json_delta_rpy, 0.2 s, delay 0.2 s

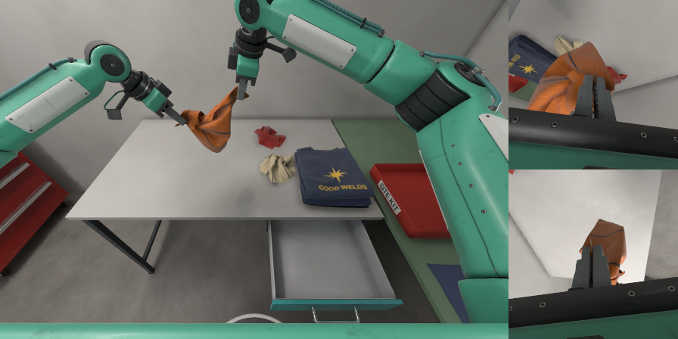R 662 40 1245, 27 22 -94, -96 -1 -28, 2. L 647 227 1171, 32 -41 -85, 78 62 -1, 3. Base. Head 0 45. Camera 138 2 1469, 70 0 -71, 0 -100 0

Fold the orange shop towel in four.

{"right": {"position": {"x": -1.1, "y": 3.8, "z": 11.2}, "rotation": {"roll": -3.6, "pitch": -1.9, "yaw": -1.2}, "grip": 0.00}, "left": {"position": {"x": 0.0, "y": 0.0, "z": -10.1}, "rotation": {"roll": -0.8, "pitch": -0.9, "yaw": -2.7}, "grip": 0.00}}
